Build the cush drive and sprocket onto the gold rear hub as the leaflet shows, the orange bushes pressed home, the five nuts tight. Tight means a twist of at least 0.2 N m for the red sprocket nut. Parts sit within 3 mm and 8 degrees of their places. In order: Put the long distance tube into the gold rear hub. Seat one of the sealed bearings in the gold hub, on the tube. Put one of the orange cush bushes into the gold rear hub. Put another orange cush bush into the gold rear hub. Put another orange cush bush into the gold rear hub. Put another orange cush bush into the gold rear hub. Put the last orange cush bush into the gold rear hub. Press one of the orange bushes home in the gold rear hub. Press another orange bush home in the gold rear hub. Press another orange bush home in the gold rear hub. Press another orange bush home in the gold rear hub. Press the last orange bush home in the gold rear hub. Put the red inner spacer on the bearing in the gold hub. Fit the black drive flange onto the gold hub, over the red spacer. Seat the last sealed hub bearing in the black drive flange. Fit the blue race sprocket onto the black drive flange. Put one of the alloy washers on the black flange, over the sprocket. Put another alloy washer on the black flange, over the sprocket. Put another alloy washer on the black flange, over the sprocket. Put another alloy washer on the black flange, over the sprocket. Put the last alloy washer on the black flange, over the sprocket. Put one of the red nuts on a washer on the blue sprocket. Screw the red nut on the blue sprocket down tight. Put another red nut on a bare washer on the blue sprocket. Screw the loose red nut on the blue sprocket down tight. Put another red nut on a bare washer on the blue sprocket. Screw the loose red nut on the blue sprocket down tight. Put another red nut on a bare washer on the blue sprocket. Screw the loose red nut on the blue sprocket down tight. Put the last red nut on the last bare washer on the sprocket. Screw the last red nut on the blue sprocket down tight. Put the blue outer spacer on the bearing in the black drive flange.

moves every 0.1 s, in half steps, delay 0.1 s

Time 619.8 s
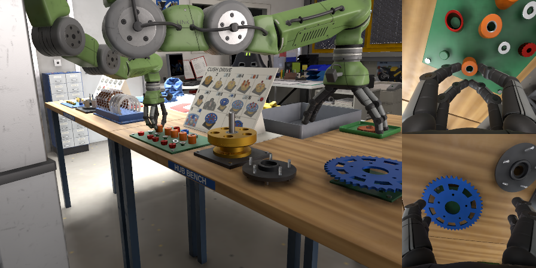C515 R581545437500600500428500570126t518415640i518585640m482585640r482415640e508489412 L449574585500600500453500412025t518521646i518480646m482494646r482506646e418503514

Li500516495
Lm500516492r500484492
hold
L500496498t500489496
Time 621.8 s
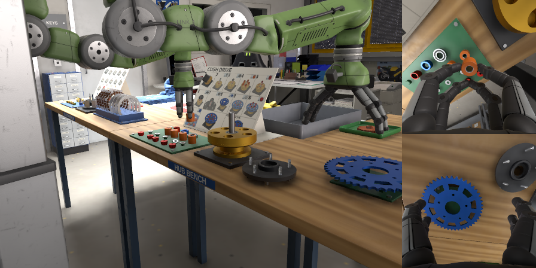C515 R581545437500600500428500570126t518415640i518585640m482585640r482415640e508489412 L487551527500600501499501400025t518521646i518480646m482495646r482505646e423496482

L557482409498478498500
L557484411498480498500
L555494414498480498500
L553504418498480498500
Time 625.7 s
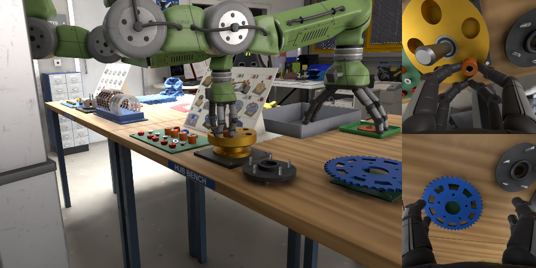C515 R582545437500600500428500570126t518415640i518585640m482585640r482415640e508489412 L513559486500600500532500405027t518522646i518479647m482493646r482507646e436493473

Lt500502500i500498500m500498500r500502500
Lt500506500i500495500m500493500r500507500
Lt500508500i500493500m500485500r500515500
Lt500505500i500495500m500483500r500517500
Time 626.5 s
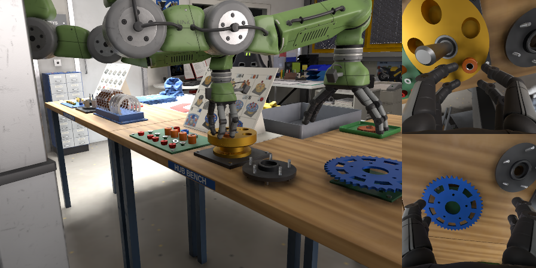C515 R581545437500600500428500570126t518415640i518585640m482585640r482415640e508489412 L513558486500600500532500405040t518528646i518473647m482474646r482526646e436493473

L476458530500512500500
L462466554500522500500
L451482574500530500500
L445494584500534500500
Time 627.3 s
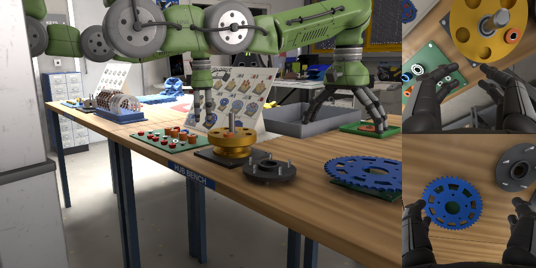C515 R581545437500600500428500570126t518415640i518585640m482585640r482415640e508489412 L496551514501600499494499400038t518527646i518473647m482473646r482527646e426494481

L443502587502536500500
L443500587502536500500
L443500587500536500500
L445500586500536502500
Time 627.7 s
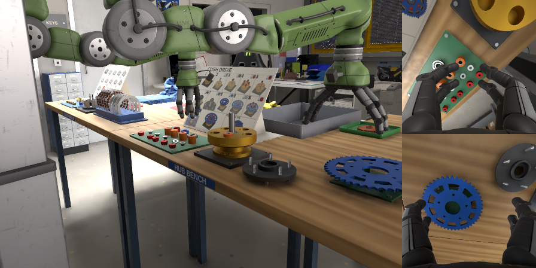C515 R581545437500600500428500570126t518415640i518585640m482585640r482415640e508489412 L484551533501600499467500406038t518527646i518473647m482473646r482527646e423496487

L445502588502536502500
L445504586502534500500
L447506582502534500500
L449510578502532500500
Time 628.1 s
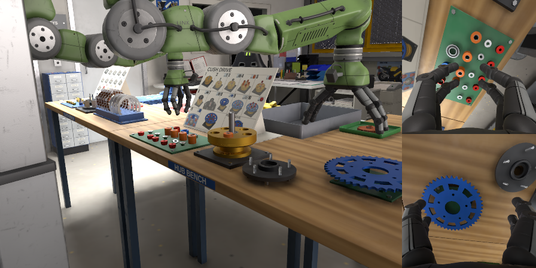C515 R581545437500600500428500570126t518415640i518585640m482585640r482415640e508489412 L473552552500600499444499417038t518527646i518473647m482473646r482527646e422497496

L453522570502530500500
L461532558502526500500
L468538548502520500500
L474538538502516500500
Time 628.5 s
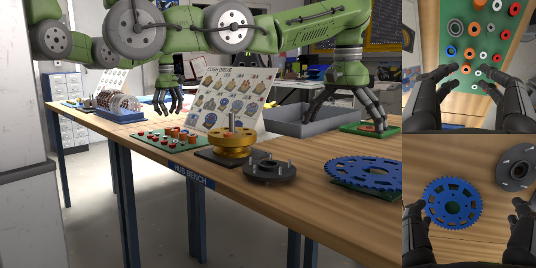C515 R581545437500600500428500570126t518415640i518585640m482585640r482415640e508489412 L464558567500600499428500431038t518527646i518473647m482473646r482527646e421499503

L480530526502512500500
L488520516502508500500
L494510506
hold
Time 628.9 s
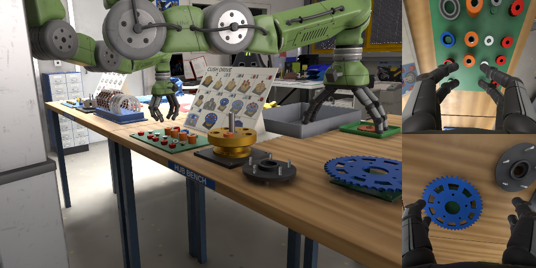C515 R581545437500600500428500570126t518415640i518585640m482585640r482415640e508489412 L461564572500600499422500437038t518527646i518473647m482473646r482527646e421501506

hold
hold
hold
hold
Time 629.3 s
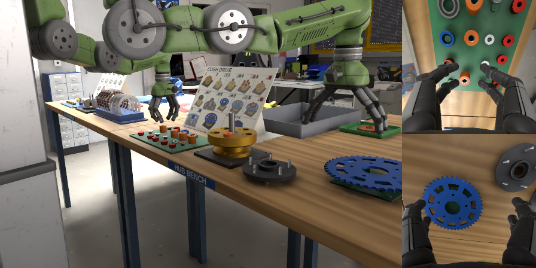C515 R581545437500600500428500570126t518415640i518585640m482585640r482415640e508489412 L461564572500600500422500437038t518527646i518473647m482473646r482527646e421501506

L500500498
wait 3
L488498518
L476498538
L472498546500502500500
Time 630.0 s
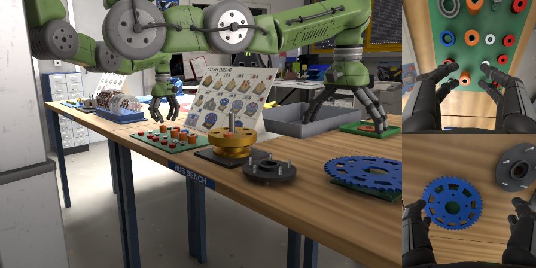C515 R581545437500600500428500570126t518415640i518585640m482585640r482415640e508489412 L459564575500600500422500437038t518527646i518473647m482473646r482527646e421500509

L474498544
L480496534
L486496520
L492498508
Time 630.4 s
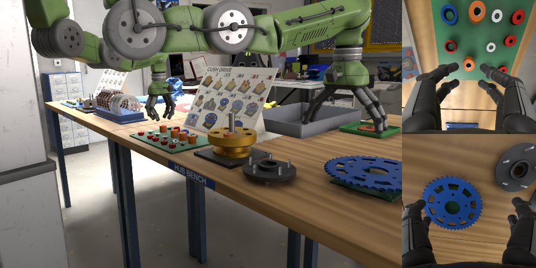C515 R581545437500600500428500570126t518415640i518585640m482585640r482415640e508489412 L455564584500600499422499438038t518527646i518473647m482473646r482527646e421498514

L496498502
hold
hold
L498512498
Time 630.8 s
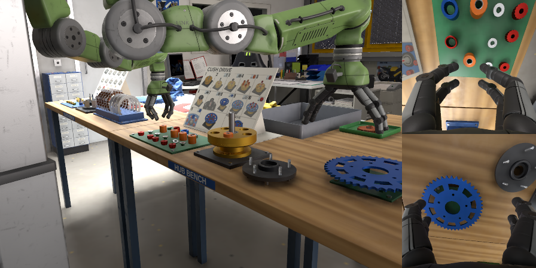C515 R581545437500600500428500570126t518415640i518585640m482585640r482415640e508489412 L454564585500600500422500438038t518527646i518473647m482473646r482527646e421498515

L498526498
L498534498
L498538498
L498532498
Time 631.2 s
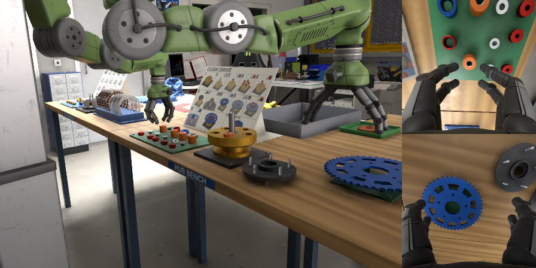C515 R581545437500600500428500570126t518415640i518585640m482585640r482415640e508489412 L454570584500600499422499438038t518527646i518473647m482473646r482527646e421500515

L500520498
hold
L498500498
Lt500498500i500503500m500503500r500497500
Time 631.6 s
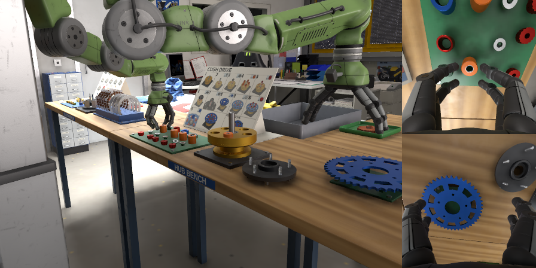C515 R581545437500600500428500570126t518415640i518585640m482585640r482415640e508489412 L454574584500600500422500438038t518527646i518473647m482473646r482527646e421501515

Lt500496500i500505500m500505500r500495500
Lt500496500i500505500
Lt500496500i500505500m500505500r500495500
Lt500496500i500505500m500505500r500495500
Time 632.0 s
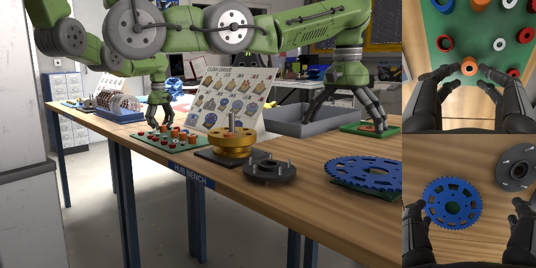C515 R581545437500600500428500570126t518415640i518585640m482585640r482415640e508489412 L454574584500600500422500438030t518523646i518477647m482477646r482523646e421501515

Lt500496500i500505500m500505500r500495500
Lt500501500i500500499m500505500r500495500
Lt500501500m500505500r500495500
Lm500505500r500495500
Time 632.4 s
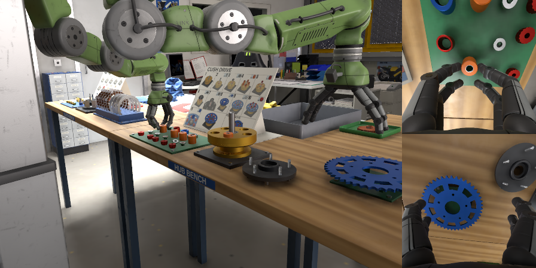C515 R581545437500600500428500570126t518415640i518585640m482585640r482415640e508489412 L454574584500600500422500438028t518523647i518479647m482483646r482517646e421501515

Lm500505500r500495500
Li500499500m500505500r500495500
Lm500505500r500495500
Lm500505500r500495500
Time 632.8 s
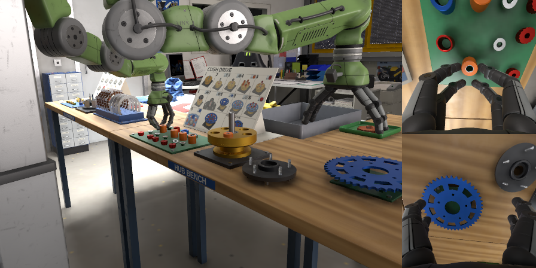C515 R581545437500600500428500570126t518415640i518585640m482585640r482415640e508489412 L454574584500600500422500438029t518523647i518478646m482488647r482512647e421501515

Lm500505500r500495500
Lm500505500r500495500
Lt500497500i500502500m500503499r500497499
Lt500492498i500509498m500508496r500492496
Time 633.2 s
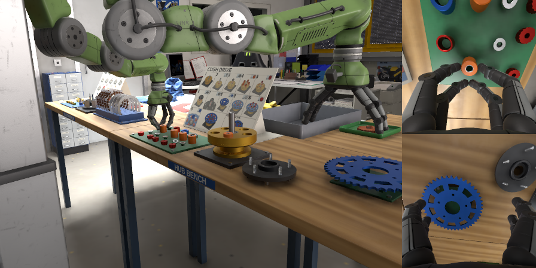C515 R581545437500600500428500570126t518415640i518585640m482585640r482415640e508489412 L454574584500600500422500438029t518523647i518478646m482493647r482507647e421501515

Lt500495500i500504501m500503500r500497500
Lt500498499i500502499m500504498r500496498
Lt500494498i500509497m500510496r500490496
Lt500489496i500516494m500516492r500484492
Lt500489496i500516494m500517491r500483491
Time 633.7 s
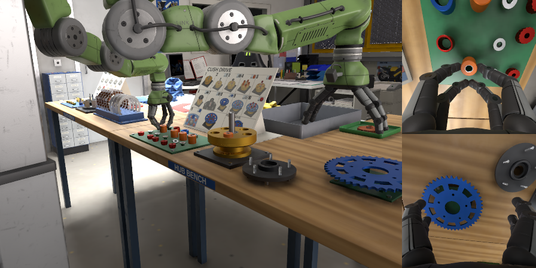C515 R581545437500600500428500570126t518415640i518585640m482585640r482415640e508489412 L454574584500600500422500438026t518521647i518479646m482494646r482506646e421501515

Lt500488496i500516495
hold
Lm500517492r500483492
Li500516494
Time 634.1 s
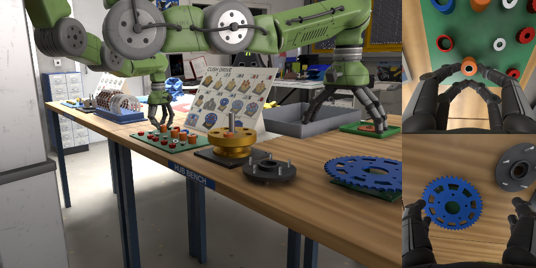C515 R581545437500600500428500570126t518415640i518585640m482585640r482415640e508489412 L454574584500600500422500438024t518520646i518479646m482495646r482505646e421501515

hold
L500496498
L504480492
Re502498502 L510462480e502502486
L526450456e504506468
L541450430
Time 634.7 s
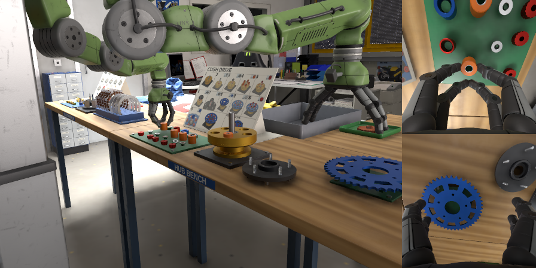C515 R581544437500600500428500570126t518415640i518585640m482585640r482415640e508489412 L456569582500600500422500438024t518520646i518479646m482495646r482505646e421502511

L551456416
L553466412
L555470412
L555472412
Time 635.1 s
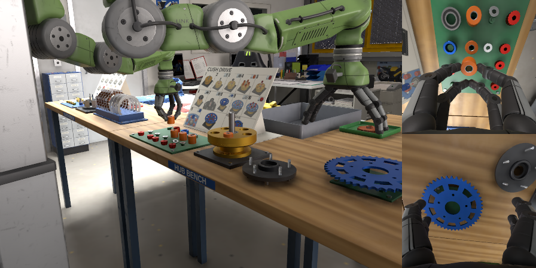C515 R581545437500600500428500570126t518415640i518585640m482585640r482415640e508489412 L467560564500600501422500438024t518520646i518479646m482495646r482505646e422502499

L555470410
L555470410
L555470410
L555472410
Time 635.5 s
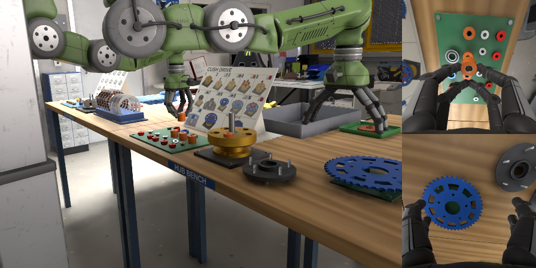C515 R581545437500600500428500570126t518415640i518585640m482585640r482415640e508488412 L479554545500600501422500438024t518520646i518479646m482495646r482505646e424499490

L555476410
L555480412e518490474
L553490412e520496476
L551500416e520498478
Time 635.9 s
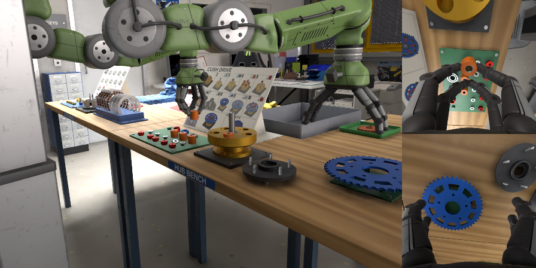C515 R581545437500600500428500570126t518415640i518585640m482585640r482415640e508489412 L491549525500600501422500438024t518520646i518479646m482495646r482505646e427497484

L547510424e520500480
L539516434
L532516446
L526514456
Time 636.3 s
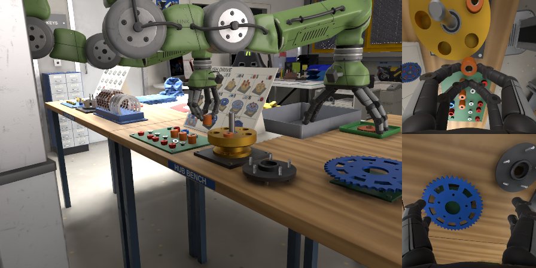C515 R582545437500600500428500570126t518415640i518585640m482585640r482415640e508489412 L501552509499600500422500438024t518520646i518479646m482495646r482505646e431498479

L516512470
L508506482
L504502490
hold
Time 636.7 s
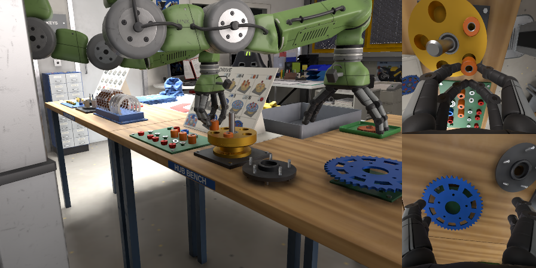C515 R582545437500600500428500570126t518415640i518585640m482585640r482415640e508489412 L505554503500600500422500438024t518520646i518479646m482495646r482505646e432498478

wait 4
L496498500
hold
hold
L496506500
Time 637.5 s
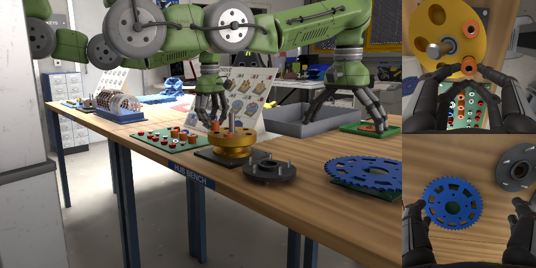C515 R581545437500600500428500570126t518415640i518585640m482585640r482415640e508489412 L505554503500600500422500438024t518520646i518479646m482495646r482505646e432498478

L496514500
L498514498
L500508498
L496506500
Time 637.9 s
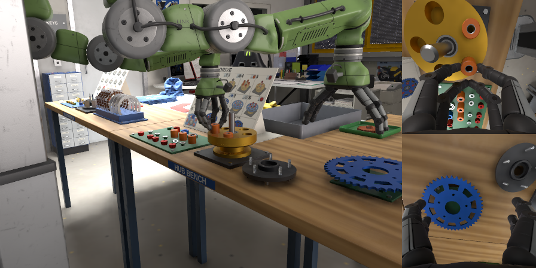C515 R581545437500600500428500570126t518415640i518585640m482585640r482415640e508489412 L505557503500600500422500438024t518520646i518479646m482495646r482505646e432499478

L494504502
L492504504
L492504504
L496502502
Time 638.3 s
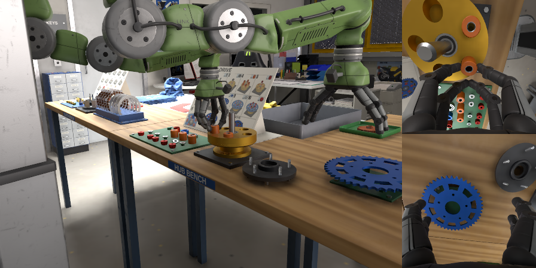C515 R582545437500600500428500570126t518415640i518585640m482585640r482415640e508489412 L504558504500600500422500438024t518520646i518479646m482495646r482505646e431500478

L498504498
L498504498
L498502498
hold
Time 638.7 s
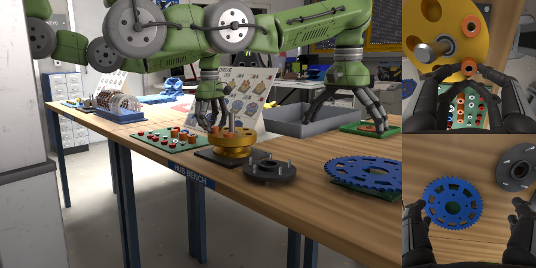C515 R582545437500600500428500570126t518415640i518585640m482585640r482415640e508489412 L505559503500600500422500438024t518520646i518479646m482495646r482505646e432500478

hold
Lt500492497i500512496m500513494r500487494
Lt500497499i500504499m500504498r500496498
Lt500501500i500499500m500499500r500501500
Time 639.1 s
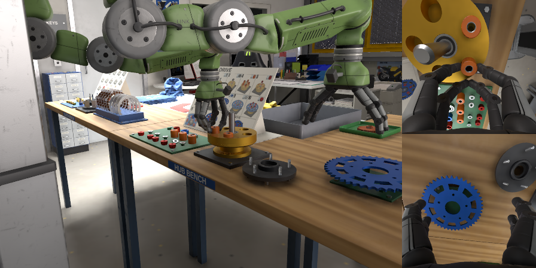C515 R582545437500600500428500570126t518415640i518585640m482585640r482415640e508489412 L505559503500600500422500438025t518520646i518479646m482494647r482506647e432500478

Lt500501500i500499500m500499500r500501500
Lt500502500i500499500m500498500r500502500
Lt500502500i500498500m500498500r500502500
Lt500506500i500494500m500493500r500507500
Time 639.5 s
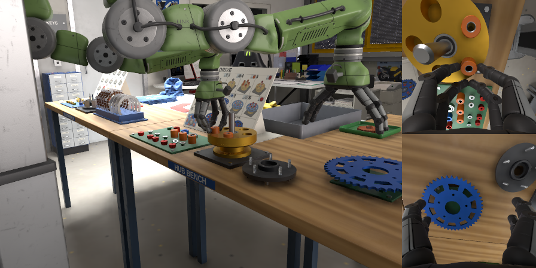C515 R581545437500600500428500570126t518415640i518585640m482585640r482415640e508489412 L505559503500600500422500438030t518522647i518477646m482492647r482508647e432500478

Lt500509500i500490500m500484500r500516500
Lt500506500i500493500m500482500r500518500
Lt500501500i500497500
Lt500497500i500501500
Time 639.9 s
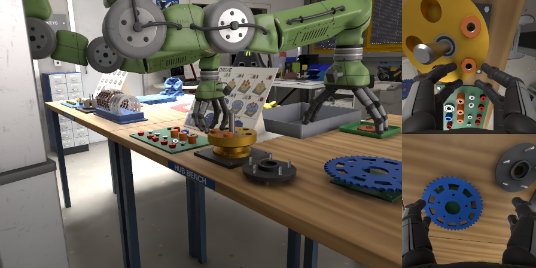C515 R581545437500600500428500570126t518415640i518585640m482585640r482415640e508489412 L505559503500600500422500438045t518530647i518469646m482476647r482524647e432500478

Li500503500
L496498502i500504500
L488488514500498498500
L476480532500494498500
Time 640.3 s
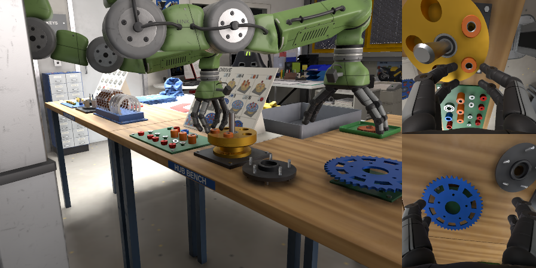C515 R582545437500600500428500570126t518415640i518585640m482585640r482415640e508489412 L504558505500600500422500437039t518527647i518472646m482473647r482527647e431500478

L457484558500488500500
L441492581500484502500
L435498591500482500500
Re502498502 L433500593500482500500e480510526
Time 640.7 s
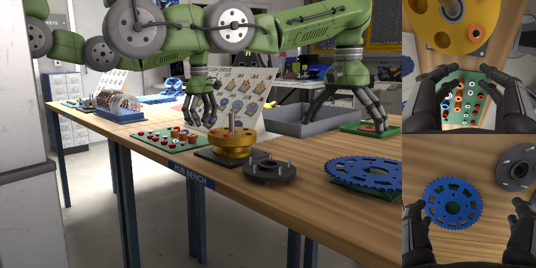C515 R581545437500600500428500570126t518415640i518585640m482585640r482415640e508489412 L494556520501600499429500429038t518527647i518473646m482473647r482527647e426499483

L433502593500482500500
L435502593502482500500
L437504591502482502500
L439508587502482502500
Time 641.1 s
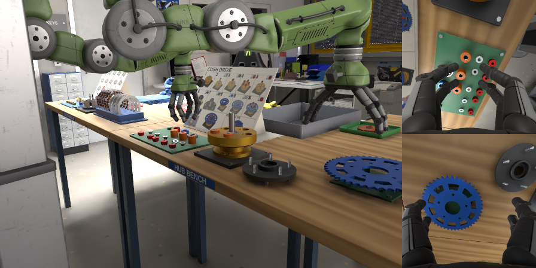C515 R581545437500600500428500570126t518415640i518585640m482585640r482415640e508488412 L480556541501600499440500420038t518527647i518473646m482473647r482527647e422500489

L445514578502484500500
L451520568502486500500
L458524554502490500500
L468524542502492500500
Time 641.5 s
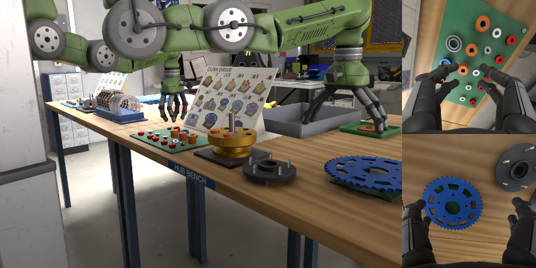C515 R581545437500600500428500570126t518415640i518585640m482585640r482415640e508488412 L470561556501600499448500414038t518527647i518473646m482473647r482527647e421501496

L476518530502494500500
L484512520502496500500
L492506508
L496502502500498500500
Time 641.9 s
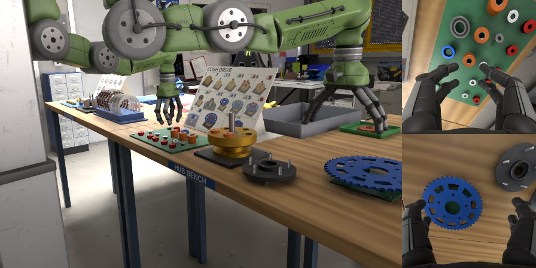C515 R581545437500600500428500570126t518415640i518585640m482585640r482415640e508488412 L466564561501600500451500413038t518527647i518473646m482473647r482527647e421502498

hold
hold
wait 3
L500498498
hold
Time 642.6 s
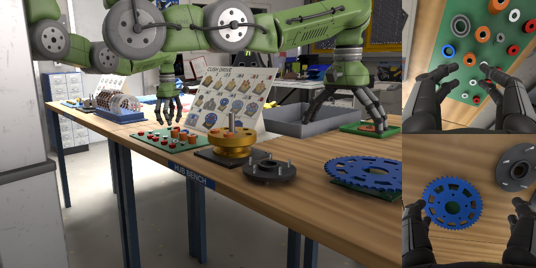C515 R581545437500600500428500570126t518415640i518585640m482585640r482415640e508488412 L466564561500600500452500412038t518527647i518473646m482473647r482527647e421502498

hold
L498500498
hold
L498500498
L498510498
L500524498
Re504508502 L500534498e502504502
